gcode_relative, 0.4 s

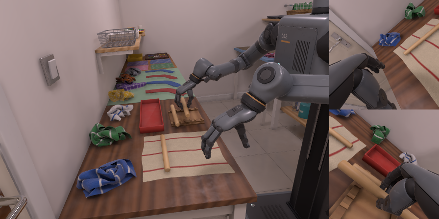R 509 -245 878, 0 0 -100, 100 2 0, 17, tips 17 30 124, 25 63 124, 6 63 124, -14 62 121. L 456 269 962, -1 1 -100, -100 1 1, 96, tips 17 13 122, 29 -106 123, 6 -107 125, -18 -107 121. Base. Camera 632 783 1325, -1 -91 -41, -100 5 -8

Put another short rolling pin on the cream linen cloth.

T1 G91 G1 X11.9 Y47.0 Z5.6 A0.0 B0.0 C0.0 S2.2
